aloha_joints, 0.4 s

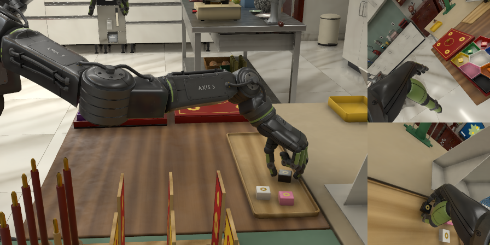R joints 52 65 -54 71 46 -62 56, 540 -576 23, -1 1 -100, 69 -72 -1, 20, tips 15 22 124, 15 71 125, 6 43 74, -10 40 66, -21 39 59. L joints 75 57 -42 100 85 -89 3, 500 274 275, 0 0 -100, -82 57 0, 96, tips 15 12 123, 21 -106 124, 4 -106 125, -13 -107 122, -28 -104 102. Torso joints 323. Base. Camera -118 -1213 495, 49 79 -37, 85 -53 -1
[1.314, 0.995, -0.735, 1.744, 1.476, -1.553, 0.056, 1.00, 0.015, 0.012, 0.123, 0.021, -0.106, 0.124, 0.004, -0.106, 0.125, -0.013, -0.107, 0.122, -0.028, -0.104, 0.102, 0.908, 1.135, -0.950, 1.236, 0.799, -1.088, 0.986, 0.21, 0.015, 0.022, 0.124, 0.015, 0.071, 0.125, 0.006, 0.043, 0.074, -0.010, 0.040, 0.066, -0.021, 0.039, 0.059, 0.323, 0.000, 0.000, 0.000]

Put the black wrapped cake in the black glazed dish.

[1.314, 0.995, -0.735, 1.745, 1.476, -1.553, 0.057, 1.00, 0.015, 0.012, 0.123, 0.021, -0.106, 0.124, 0.004, -0.106, 0.125, -0.013, -0.107, 0.122, -0.028, -0.104, 0.102, 0.901, 1.135, -0.951, 1.234, 0.801, -1.078, 0.980, 0.12, 0.015, 0.028, 0.124, 0.015, 0.064, 0.125, 0.006, 0.043, 0.074, -0.010, 0.040, 0.066, -0.021, 0.039, 0.059, 0.323, 0.000, 0.000, 0.000]
